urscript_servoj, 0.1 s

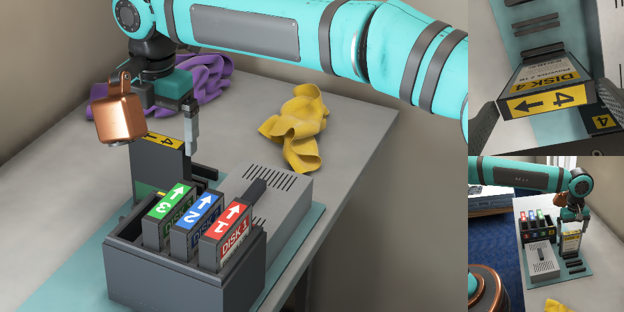R joints 33 8 90 0 82 -101, 633 -372 158, 0 0 -100, -92 38 0, 110. Camera 420 631 839, 7 -81 -58, -100 -9 0
servoj([0.5776, 0.1456, 1.5736, 0.0013, 1.4228, -1.7541])
rq_move(0)

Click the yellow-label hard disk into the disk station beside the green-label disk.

servoj([0.5768, 0.1469, 1.6093, 0.0019, 1.3845, -1.7531])
